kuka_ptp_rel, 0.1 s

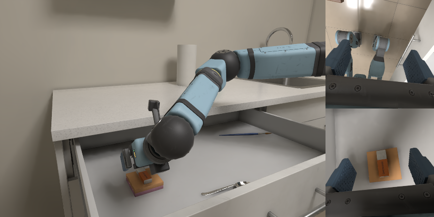R joints 82 48 -98 85 46 -109 -53, 659 -492 85, -1 -78 -62, -100 1 0, 94. L joints 96 5 -89 86 -84 92 -99, 550 -86 225, 0 0 -100, 0 -100 0, 94. Torso joints 186. Camera 827 -63 340, -43 -86 -27, -89 45 0

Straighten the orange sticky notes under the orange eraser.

R: PTP_REL {A1 1.28, A2 0.99, A3 2.01, A4 0.76, A5 2.31, A6 -0.44, A7 -1.61}
L: PTP_REL {A1 0.01, A2 0.04, A3 0.01, A4 0.05, A5 0.00, A6 -0.01, A7 0.01}
